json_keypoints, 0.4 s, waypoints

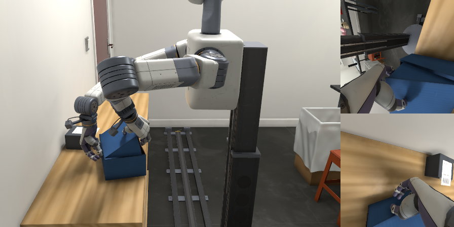R 492 52 70, -55 20 -81, 65 -51 -57, 20, tips 16 30 124, 24 64 125, 6 65 125, -10 40 66, -22 39 59. L 346 36 148, 31 -69 -65, 88 -5 47, 60, tips 15 -9 124, 23 -84 126, 6 -83 126, -10 -40 66, -21 -39 59. Base. Camera 218 1297 730, -2 -94 -35, -100 1 1
{"right": {"points": [558.6, 27.0, 167.3, 479.5, 61.7, 81.7, 505.4, 41.4, 58.9], "thumb": [15.6, 29.6, 124.1], "index": [23.7, 64.2, 125.0], "middle": [6.2, 64.8, 125.4], "ring": [-10.3, 40.3, 65.9], "little": [-21.8, 39.1, 59.3]}, "left": {"points": [308.1, 118.3, 226.9, 380.7, 33.6, 167.4, 310.4, 37.8, 129.4], "thumb": [15.0, -8.6, 124.3], "index": [23.3, -83.7, 125.7], "middle": [6.2, -83.4, 125.7], "ring": [-9.8, -39.9, 65.7], "little": [-21.0, -39.4, 59.3]}, "base": [0.0, 0.0, 0.000]}

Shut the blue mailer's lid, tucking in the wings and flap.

{"right": {"points": [558.5, 27.6, 166.9, 478.3, 63.0, 82.2, 506.3, 41.1, 57.5], "thumb": [12.7, 25.8, 124.5], "index": [23.6, 64.4, 125.1], "middle": [6.1, 65.1, 124.7], "ring": [-10.3, 40.4, 66.3], "little": [-21.4, 39.3, 59.7]}, "left": {"points": [298.9, 115.5, 212.0, 366.3, 27.6, 155.2, 308.5, 29.0, 123.0], "thumb": [15.3, -11.1, 124.3], "index": [24.4, -80.3, 125.4], "middle": [6.2, -84.0, 125.6], "ring": [-9.9, -39.9, 65.7], "little": [-21.6, -39.3, 59.8]}, "base": [0.0, 0.2, 0.000]}
